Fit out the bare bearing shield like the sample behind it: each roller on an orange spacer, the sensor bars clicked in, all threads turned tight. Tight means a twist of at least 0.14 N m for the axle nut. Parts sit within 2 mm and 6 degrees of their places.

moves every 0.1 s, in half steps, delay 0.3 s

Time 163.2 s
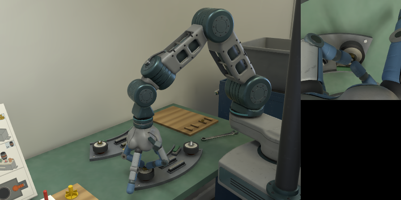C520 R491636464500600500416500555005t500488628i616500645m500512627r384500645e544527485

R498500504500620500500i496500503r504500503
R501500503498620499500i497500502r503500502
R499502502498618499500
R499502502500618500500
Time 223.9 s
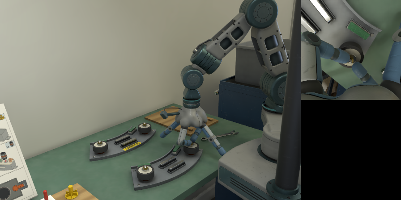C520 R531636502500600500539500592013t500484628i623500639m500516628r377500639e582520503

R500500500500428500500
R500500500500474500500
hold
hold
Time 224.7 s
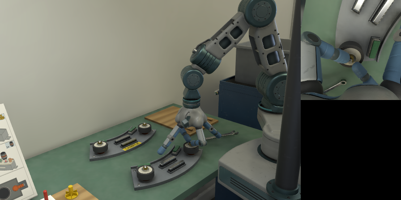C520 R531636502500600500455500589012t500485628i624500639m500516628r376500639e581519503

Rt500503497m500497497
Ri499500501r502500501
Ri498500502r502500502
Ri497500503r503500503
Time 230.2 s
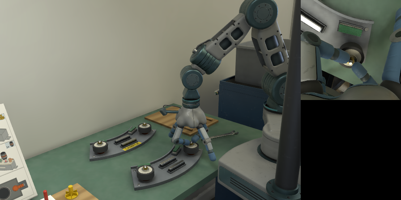C520 R531636502500600500568500573013t500484627i615500646m500516628r386500646e583521503

R500500500502378501500
R500500500502388501500
R500500500501428498500
hold
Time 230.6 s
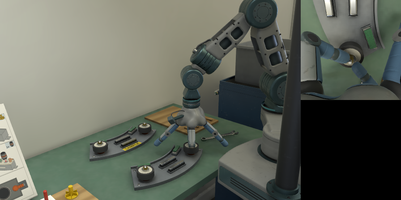C520 R531636502499600500485500599013t500484627i623500639m500516628r377500639e582520503

R500500500500496500500
hold
hold
Rt500505500m500495500
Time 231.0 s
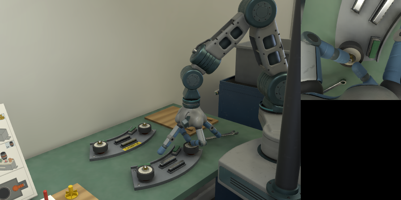C520 R531636502500600500454500589013t500484627i624500638m500516628r376500638e582520503

hold
Rt500505500m500495500
Rt500499500m500495500
Rt500502498m500497497r500500501
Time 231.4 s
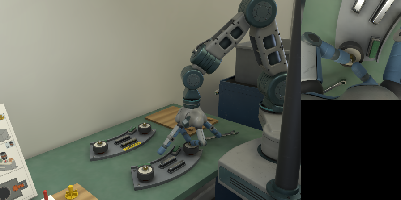C520 R531636502500600500455500589007t500487628i624500638m500513628r376500638e582519503

Rt500503497i499500501m500497496r503500503
Ri498500502r505500504
Rt500504497i497500503m500496496
R499500502500510500500i497500503r505500504
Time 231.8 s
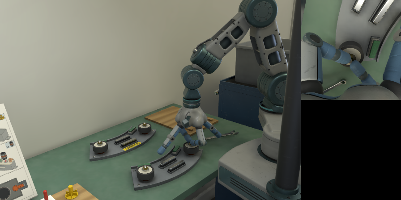C520 R531636502500600500455499589006t500487628i624500638m500511628r376500639e582519503

R499500502500524500500t500504497i497500503m500495496r504500504
R499500502500534500500
R499500502500538500500t500505497i498500502m500494495r504500503
R499502502500538500500t500505496m500493494r501500500
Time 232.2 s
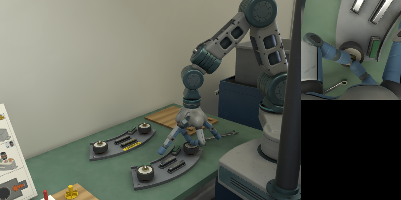C520 R531636502500600500462499592006t500487628i620500642m500512628r382500643e582519503

R499502502500538500500
R499502502500538500500t500506495i498500501m500492493r503500502
R499502502500538500500
R501502503500538500500t500507495i498500502m500491492r504500503
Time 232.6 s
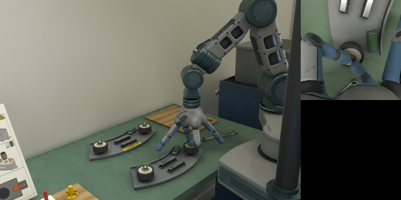C520 R531636502500600501488499599006t500487628i618500643m500512628r385500645e582519503

R501502503500538500500t500507494i494500504m500490491r504500502
R502502501500538500500i493500505r503500502
R502502501500538500500i496500503r503500502
R502502501498538499500t500508493i496500503m500490490
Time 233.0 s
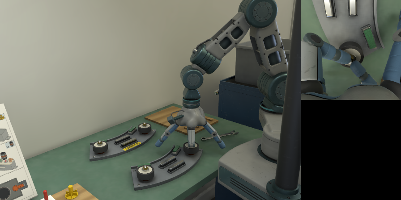C520 R531636502500600501515499599006t500487628i616500645m500512628r389500648e582520503

R500500500498538499500i496500502m500489490r502500502
R499500502500536500500i498500501r502500502
R499500502501536503500t500508493i498500501m500488489r503500502e506506497
R500502500499538502500i497500502m500488488r501500500
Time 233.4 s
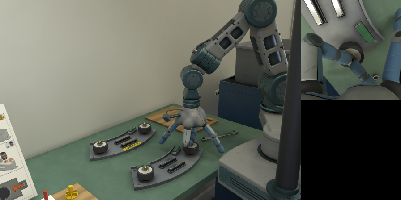C520 R531636502500600500542500591005t500488627i609500650m500511627r392500650e582520503

R500502500500538500500
R500502500500532500500t500509491i496500502m500487486r501500500
R500502500500522500500m500486485r503500502
R500502500500516500500t500510491i497500501m500485485r504500502
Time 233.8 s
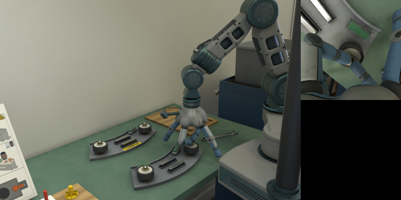C520 R531636502500600500564500576006t500487628i606500652m500512628r394500651e583520503

R500502500500512500500
R500502500500512500500t500510490i498500501m500484483r503500502
R500502500500512500500
R500502500500514500500t500511489i497500502m500483482r503500501
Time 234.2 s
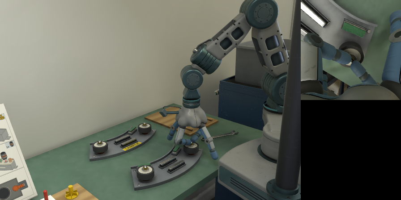C520 R531636502500600501574500567006t500487628i603500653m500512628r397500653e583520503

R500502500500514500500
R500502500500512500500
R500502500499512502500i498500501m500483481r502500501
R501502498499512502500
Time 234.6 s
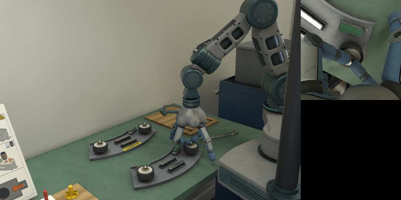C520 R531636502500600501580500560006t500487628i600500655m500512628r400500655e583520503

R501502498500512500500
R501502498500518500500
R500502500500528500500
R498502499500534500500
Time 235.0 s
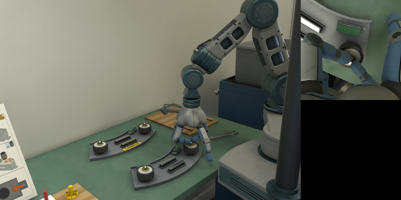C520 R531636502500600500585500553006t500487628i599500655m500512628r402500655e583520503

R498502499500536500500
R499502497500530500500
hold
hold
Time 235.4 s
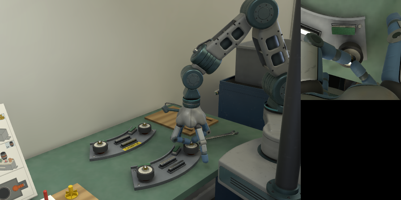C520 R531636503500600500595500532006t500488628i599500655m500512628r402500655e583521503

hold
R500500500500500500500
hold
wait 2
Rt500507495m500489490
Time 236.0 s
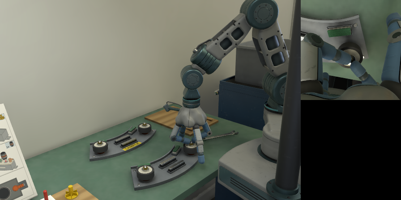C520 R531636503500600500597500524005t500488627i599500655m500512628r402500655e583521503

Rt500501499m500498498
Rt500498500m500502500
Rt500496500m500504500
hold
Ri508500495r491500496
R500500500500480500500i516500490r483500490
R499500497500434500500i518500489r483500489
R500500496500396500500i516500490r486500490
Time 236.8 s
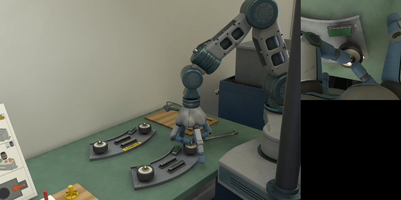C520 R531636503500600500597500525012t500484628i599500655m500515628r402500655e583521503

R499500497500380500500i511500491r489500491
R498500499500378500500i507500494r492500494
R500500500500378500500i504500496r494500495
R500500500501378498500
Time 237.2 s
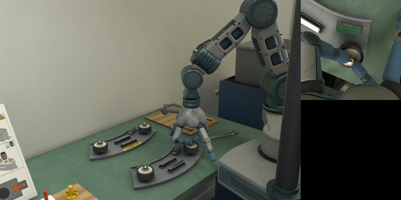C520 R531636502500600500571500571013t500484628i618500643m500516628r383500644e582520503

R502500501501378498500
R500500500500378500500i501500499
R500498500500378500500
R500500500500378500500
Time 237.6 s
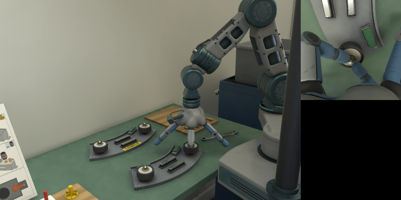C520 R531636502500600500489500599013t500484628i623500639m500516628r376500638e581519503

R500500500501378498500
R499500502503378499500
R500500500502378501500
R500500500500378500500
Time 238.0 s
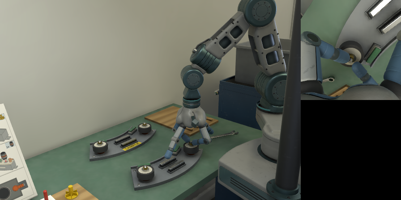C520 R531636502500600500415500553013t500484628i624500638m500516628r376500638e581519504

R500500500501378498500
R500500500501380498500e501506498
R500500500501380498500
R503498499500378500500
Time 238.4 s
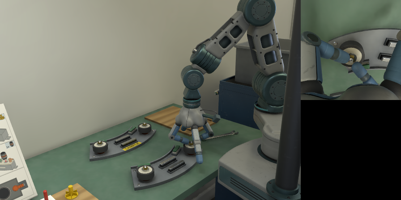C520 R531636502499600500406499467013t500484628i624500638m500516628r376500638e580518504

R498498499500378500500
R498500499500378500500
R502500501502378501500
R500500500502378501500
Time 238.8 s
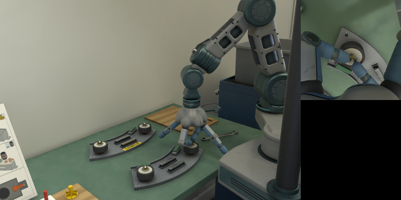C520 R531636502500600500467500406013t500484628i624500638m500516628r376500638e581518504

R500500500501378498500
R500500500501398498500
R500500500500442500500
hold
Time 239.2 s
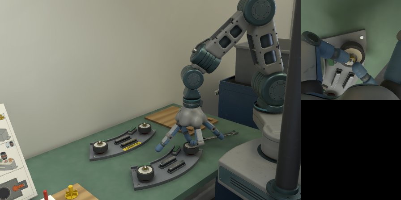C520 R531636502499600500553500415013t500484628i624500638m500516628r376500638e580518504

hold
hold
Rt500505500m500495500
hold
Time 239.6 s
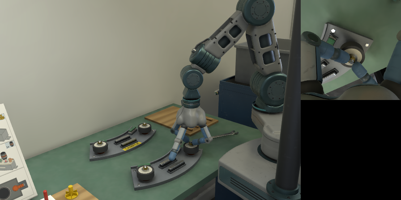C520 R531636502500600500580500440013t500484628i624500638m500516628r376500638e580518504

Rt500505500m500495500
Rt500505499m500500499
Rt500501499m500498498
Rt500501498i496500504m500497497r503500502
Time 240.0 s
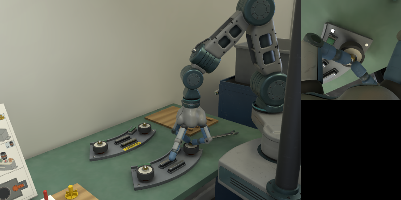C520 R531636502500600500580500440006t500488628i624500638m500513629r376500638e580518504

R500500500500518500500i495500505r504500504
R500500500500564500500i493500506r506500505
R499500502500604500500r507500505
R499500502500620500500r505500504
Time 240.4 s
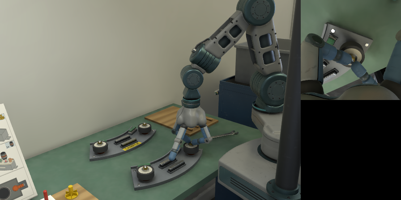C520 R531636502500600500577500436006t500489628i622500640m500514628r378500640e580518504

R499500502500624500500i496500503r506500504
R499502502500624500500i496500503r505500503e505506498
R500502500500622500500i496500503r504500503
R501500498499622502500i497500502
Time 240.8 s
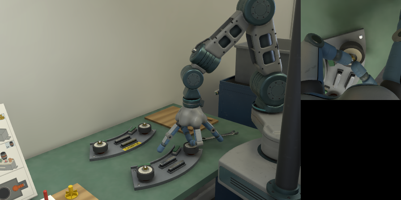C520 R531636502500600500506500400006t500488627i616500645m500514628r385500645e580518504

R498500499499622502500
R498500499499622502500
R500500500499622502500
R498500499498622499500
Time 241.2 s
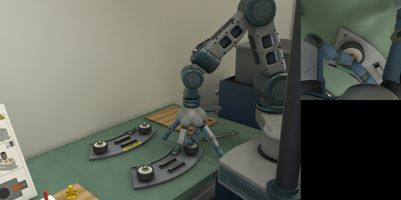C520 R531636502500600501425500434006t500488628i612500648m500513628r388500648e581519503

R498500499498622499500
R498500499499622502500m500499499
R498502499499622502500
R497502501500624500500
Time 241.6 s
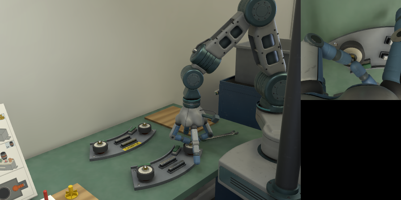C520 R531636502500600500401500517006t500487628i612500648m500512627r388500648e581519504

R496502503500624500500m500498499
R496500503500622500500m500498499e505506498
R499500502499622502500
R501502503500624500500m500498498
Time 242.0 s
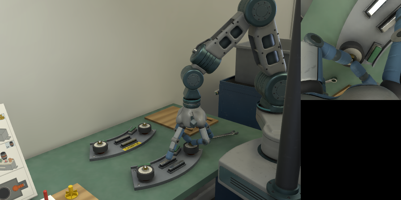C520 R531636502500600500452500588006t500488628i612500648m500512627r388500648e581519503

R499502502500624500500
R499502502500622500500
R502500501499622502500
R502500501499622502500
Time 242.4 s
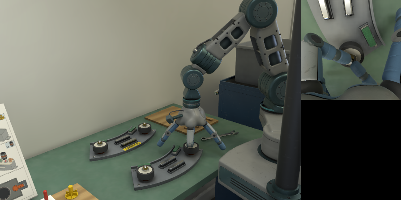C520 R531636502500600500539500592005t500488627i612500648m500512627r388500648e582520503

R500502500500604500500
R500502500500558500500
hold
hold
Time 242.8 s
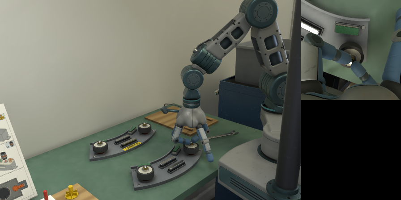C520 R531636502500600500595500531006t500488628i612500648m500513627r388500648e582520503

hold
Rt500501500m500499500
Rt500499500m500501500
Rt500497500m500503500
Rt500496500
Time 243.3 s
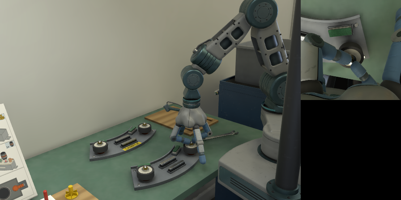C520 R531636502500600500597500524006t500488628i612500648m500513627r388500648e582520503

Rm500503500
R500500500500498500500i504500497m500501500r496500497
R500500500500460500500i508500494r492500494
R500500500500412500500i509500493r490500492
R500500500501384498500i508500494r492500493
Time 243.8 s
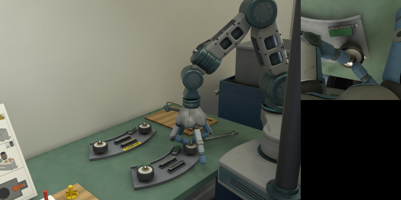C520 R531636502500600500597500525013t500484628i612500647m500516627r388500648e582520503

R500500500501378498500i505500495r494500495
R500500500500378500500e503502499
R500498500500378500500i502500498
R502498501500378500500
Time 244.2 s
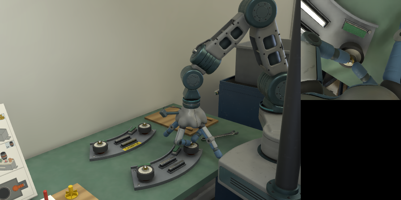C520 R531636502500600500554500584013t500484628i622500640m500516627r378500640e581520503

R500500500500380500500
R500502500501418498500
R500500500500466500500
R497500501500494500500
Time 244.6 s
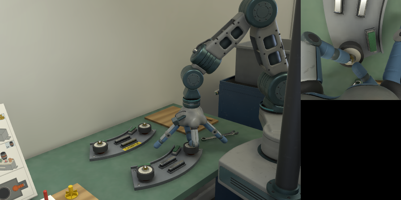C520 R531636502500600500469500595013t500484628i624500638m500516627r376500638e582519503

hold
R500500500
Rt500505500m500495500
hold
